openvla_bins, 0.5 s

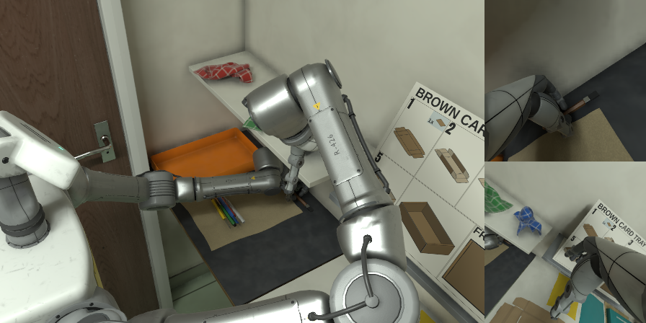R 138 26 925, 0 77 64, 86 -33 39, 104, tips 9 -10 133, 25 112 135, 7 113 135, -11 113 131. L 185 119 1584, 6 75 66, -84 40 -37, 3, tips 17 -36 123, 19 -65 124, 6 -47 81, -11 -44 71. Base. Camera 1108, -1 -77 -64

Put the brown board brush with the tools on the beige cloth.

128 128 128 128 128 128 255 128 128 128 128 128 128 128 128 128 128 128 128 128 131 130 128 128 128 8 128 127 128 128 129 128 128 128 128 128 128 128 128 128 128
